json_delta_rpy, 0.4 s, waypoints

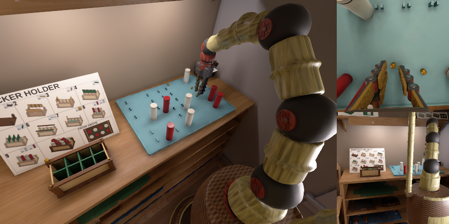R 628 -203 856, 0 0 -100, 100 7 0, 26. Base. Camera 58 383 1458, 58 -38 -72, -49 -87 7

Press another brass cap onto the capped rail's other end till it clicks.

{"arm": {"position": {"x": 1.9, "y": 0.7, "z": -24.4}}}
